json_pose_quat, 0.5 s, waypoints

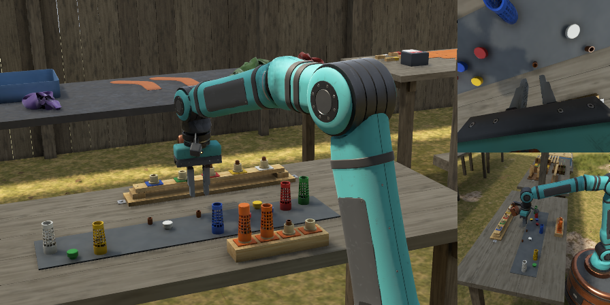R 714 215 66, 0 0 -100, 0 100 0, 24. Camera -786 497 634, 93 -22 -30, -24 -97 -3
{"arm": {"position": [0.714, 0.215, 0.066], "rotation": [0.001, -0.001, 1.000, -0.001], "gripper": 0.024}}

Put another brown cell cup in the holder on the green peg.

{"arm": {"position": [0.694, 0.223, 0.048], "rotation": [-0.001, -0.001, 1.000, 0.001]}}
